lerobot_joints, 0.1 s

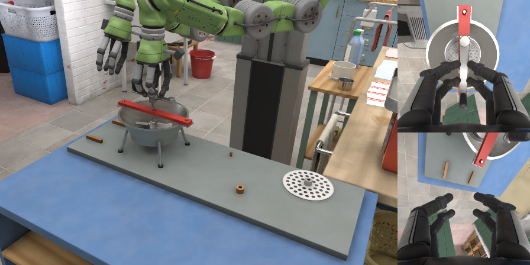R joints 15 -25 76 76 48 -132 13, 509 -311 215, 38 -10 -92, 87 37 32, 38, tips 19 -27 146, 18 27 147, -18 26 146, -18 -26 147. L joints -34 34 42 35 125 141 -22, 553 -118 196, 2 -1 -100, 100 -1 2, 11, tips 19 13 146, 18 -13 146, -18 -13 146, -18 13 146. Torso joints 792. Base. Camera 1320 433 595, -77 -41 -48, -49 87 4
{"right_j1.pos": 14.7, "right_j2.pos": -25.3, "right_j3.pos": 76.5, "right_j4.pos": 76.3, "right_j5.pos": 48.0, "right_j6.pos": -131.8, "right_j7.pos": 12.9, "right_grip.pos": 30, "right_thumb_x.pos": 18.5, "right_thumb_y.pos": -27.0, "right_thumb_z.pos": 146.1, "right_index_x.pos": 18.4, "right_index_y.pos": 26.7, "right_index_z.pos": 146.6, "right_middle_x.pos": -18.4, "right_middle_y.pos": 26.5, "right_middle_z.pos": 146.5, "right_ring_x.pos": -18.4, "right_ring_y.pos": -26.4, "right_ring_z.pos": 146.7, "left_j1.pos": -33.8, "left_j2.pos": 33.8, "left_j3.pos": 42.0, "left_j4.pos": 34.9, "left_j5.pos": 124.9, "left_j6.pos": 141.0, "left_j7.pos": -21.8, "left_grip.pos": 8, "left_thumb_x.pos": 18.7, "left_thumb_y.pos": 13.2, "left_thumb_z.pos": 145.9, "left_index_x.pos": 18.4, "left_index_y.pos": -13.5, "left_index_z.pos": 145.6, "left_middle_x.pos": -18.4, "left_middle_y.pos": -13.2, "left_middle_z.pos": 145.6, "left_ring_x.pos": -18.4, "left_ring_y.pos": 13.4, "left_ring_z.pos": 145.6, "t1.pos": 792.2, "forward.pos": 0.0, "left.pos": 0.0, "turn_left.pos": 0.0}

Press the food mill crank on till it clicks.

{"right_j1.pos": 14.7, "right_j2.pos": -24.6, "right_j3.pos": 76.4, "right_j4.pos": 75.7, "right_j5.pos": 48.0, "right_j6.pos": -131.8, "right_j7.pos": 13.0, "right_grip.pos": 30, "right_thumb_x.pos": 18.5, "right_thumb_y.pos": -26.7, "right_thumb_z.pos": 146.1, "right_index_x.pos": 18.4, "right_index_y.pos": 26.7, "right_index_z.pos": 146.3, "right_middle_x.pos": -18.4, "right_middle_y.pos": 26.5, "right_middle_z.pos": 146.2, "right_ring_x.pos": -18.4, "right_ring_y.pos": -26.2, "right_ring_z.pos": 146.3, "left_j1.pos": -33.7, "left_j2.pos": 34.1, "left_j3.pos": 40.7, "left_j4.pos": 35.0, "left_j5.pos": 125.8, "left_j6.pos": 140.1, "left_j7.pos": -21.1, "left_grip.pos": 0, "left_thumb_x.pos": 18.7, "left_thumb_y.pos": 7.9, "left_thumb_z.pos": 144.6, "left_index_x.pos": 18.4, "left_index_y.pos": -5.3, "left_index_z.pos": 142.9, "left_middle_x.pos": -18.4, "left_middle_y.pos": -6.1, "left_middle_z.pos": 143.5, "left_ring_x.pos": -18.4, "left_ring_y.pos": 7.0, "left_ring_z.pos": 143.5, "t1.pos": 791.3, "forward.pos": 0.1, "left.pos": 0.0, "turn_left.pos": 0.0}
